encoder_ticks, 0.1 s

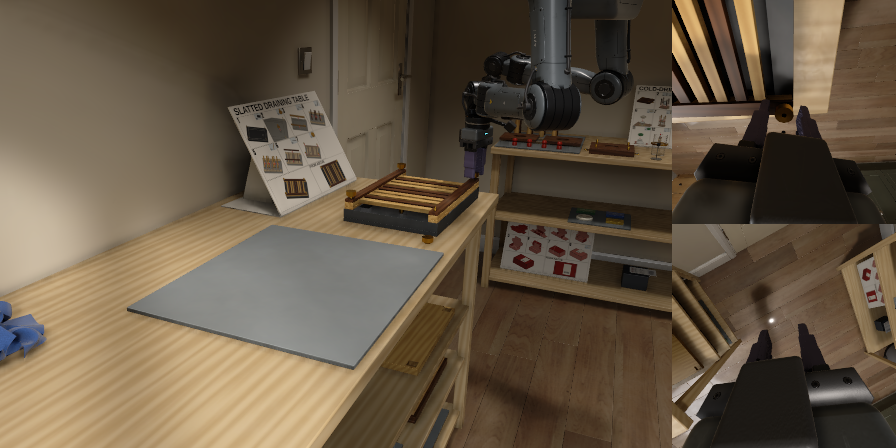R joints -14 8 10 114 -5 -83 3, 408 -378 143, 29 -20 -94, -10 -98 18, 40. L joints -16 15 -41 114 -2 -92 41, 229 62 79, 0 0 -100, -8 -100 0, 40. Torso joints 669. Base. Camera -403 1560 469, 56 -76 -32, -80 -59 0
1889,2140,2163,3346,1996,1103,2079,40,1862,2215,1577,3345,2028,997,2512,40,669,0,0,2048

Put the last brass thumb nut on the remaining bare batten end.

1889,2140,2163,3346,1997,1103,2079,40,1861,2215,1578,3354,2028,988,2511,40,669,0,0,2048
